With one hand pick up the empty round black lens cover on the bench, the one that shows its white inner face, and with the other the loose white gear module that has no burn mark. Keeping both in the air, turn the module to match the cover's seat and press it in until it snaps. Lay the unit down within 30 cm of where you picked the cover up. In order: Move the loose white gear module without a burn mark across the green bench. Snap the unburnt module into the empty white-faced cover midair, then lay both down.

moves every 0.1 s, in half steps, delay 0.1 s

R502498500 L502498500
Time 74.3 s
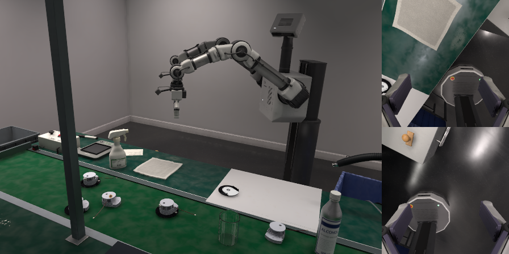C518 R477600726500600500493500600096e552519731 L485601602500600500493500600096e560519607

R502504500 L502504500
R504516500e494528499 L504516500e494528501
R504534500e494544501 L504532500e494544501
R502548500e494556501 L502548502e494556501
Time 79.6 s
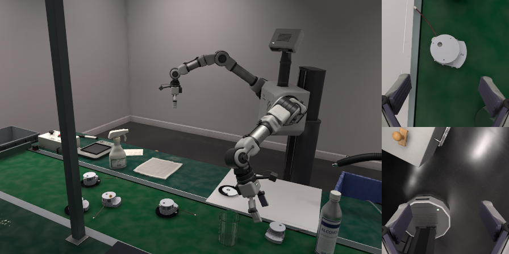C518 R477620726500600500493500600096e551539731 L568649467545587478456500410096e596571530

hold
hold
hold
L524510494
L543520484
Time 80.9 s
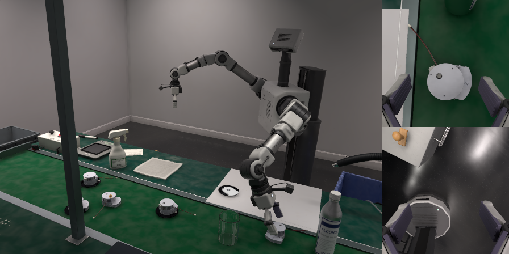C518 R477620726500600500493500600096e551539731 L580657462545587478456500410096e606575525

L502496504498500500460
L504496504500500500460
L502496504500500500460
L502496504500500500460
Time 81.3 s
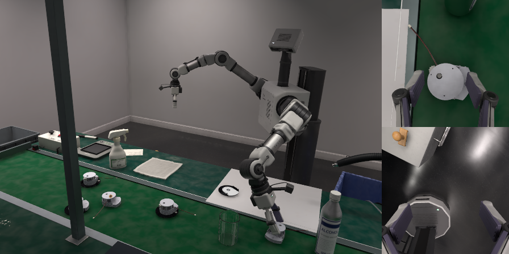C518 R477620726500600500493500600096e551539731 L580657462545587478456500410053e606575525

L502498504500500500490
L502496502500500500490
L504486502500500500490
L504474504
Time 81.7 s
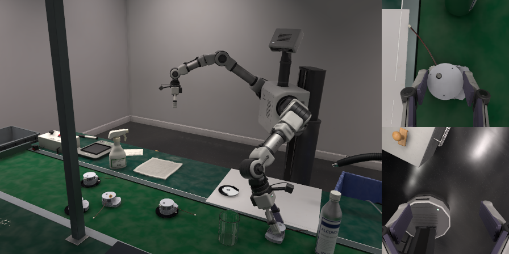C518 R477620726500600500493500600096e551539731 L580656462545586478456500410052e606575525

L504462504
L502458504
L502470504
hold
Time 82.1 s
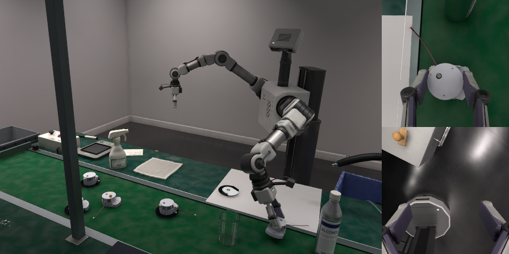C518 R477620726500600500493500600096e551539731 L580649462545587478456500410052e609572524

hold
hold
hold
L486478519500506500500
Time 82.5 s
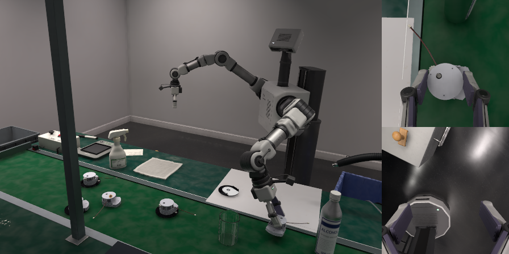C518 R477620726500600500493500600096e551539731 L580649462545586478456500410052e609572524

L465464537500512500500
L437466562500520500500
L419482579500528500500
L409494586500534500500
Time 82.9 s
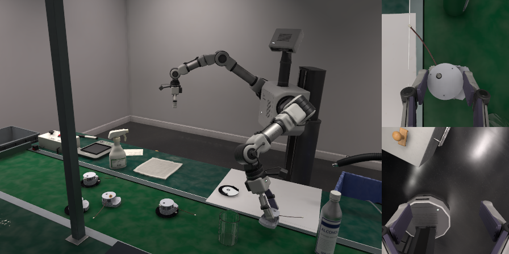C518 R477620726500600500493500600096e551539731 L571644470543586473447500415052e606565528

L407498588502538502500
L407500588502540502500
L407498588502544502500
L408498592502548502500
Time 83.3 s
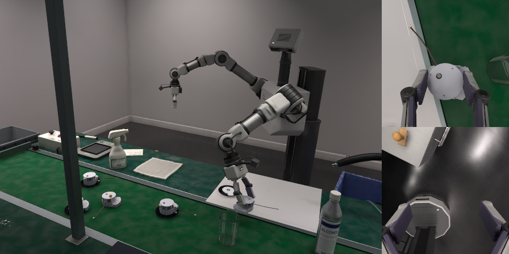C518 R477620726500600500493500600096e551539731 L551644488535586462426500433052e594556537

L408498596502552502500
L414500600502552502500
L419500602502554502500
L421500605502556502500
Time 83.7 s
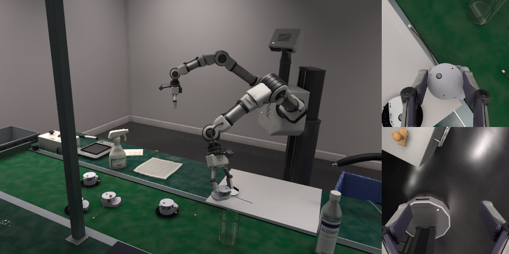C518 R477620726500600500493500600096e552539731 L532644507519586452407500464052e582548549

L423498605502558502500
L423498607502560502500
L423500609502560502500
L423500611502560500500
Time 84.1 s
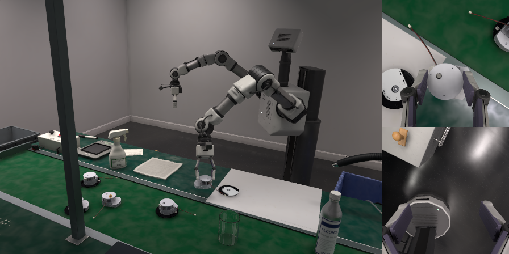C518 R477620726500600500493500600096e552539731 L516644528499586449400500503052e573542565

L423500609502560500500
L423500609502562502500
L423498609502562502500
L423498611502560502500
